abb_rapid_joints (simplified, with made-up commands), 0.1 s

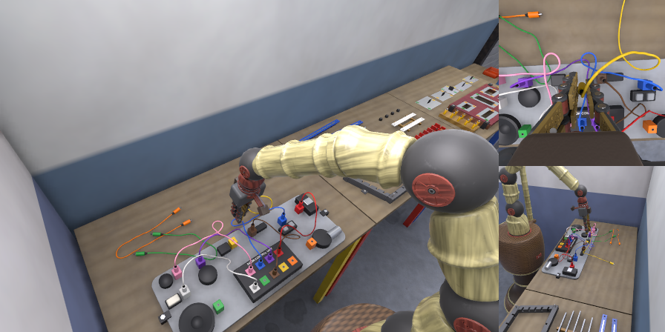R joints -21 -1 30 101 -3 38 10, 537 186 991, 19 3 -98, 23 -97 1, 12. Torso joints 177. Base. Camera 31 411 1755, 64 -31 -70, -38 -92 6
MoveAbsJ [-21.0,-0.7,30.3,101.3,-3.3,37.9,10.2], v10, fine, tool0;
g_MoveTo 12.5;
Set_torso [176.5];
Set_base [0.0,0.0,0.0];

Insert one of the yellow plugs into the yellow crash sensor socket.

MoveAbsJ [-23.6,1.2,32.0,101.4,-2.7,35.0,12.0], v300, fine, tool0;
g_MoveTo 6.9;
Set_base [-0.1,0.0,0.0];
